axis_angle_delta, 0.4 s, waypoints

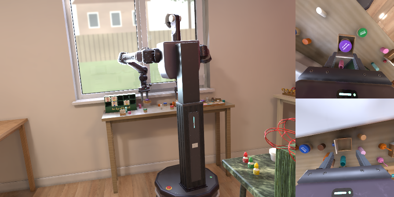R 493 -218 73, 0 0 -100, -26 -97 0, 71. L 508 155 106, 0 0 -100, -41 91 0, 51. Base. Camera -1496 730 481, 94 -28 -17, -30 -95 -7

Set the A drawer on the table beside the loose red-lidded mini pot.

right position: 0.0 0.0 0.0; rotation: -0.76 -0.64 -0.11 0.1
left position: -2.6 1.3 0.9; rotation: 0.00 0.00 1.00 32.1; gripper: 4.3
base: 0.0 0.0 0.0
